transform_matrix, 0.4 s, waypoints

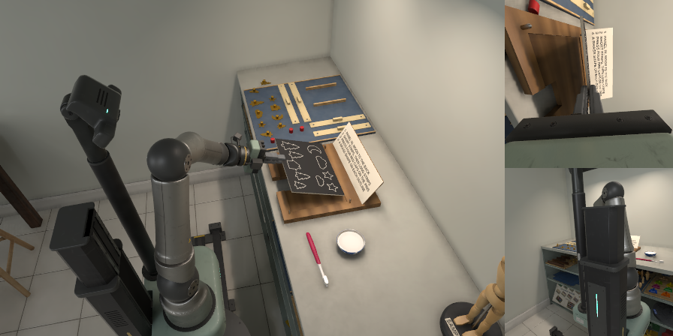R 414 350 112, 94 1 -34, 34 -1 94, 3. Base. Camera 233 -561 1010, 6 70 -71, 98 -17 -8
matrix: -0.004 0.341 0.940 0.414 1.000 -0.013 0.009 0.350 0.016 0.940 -0.341 0.112; gripper: 0.003
base: 0.000 0.000 0.000

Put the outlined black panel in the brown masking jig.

matrix: -0.004 0.342 0.940 0.420 0.999 -0.036 0.018 0.343 0.040 0.939 -0.342 0.093; gripper: 0.000
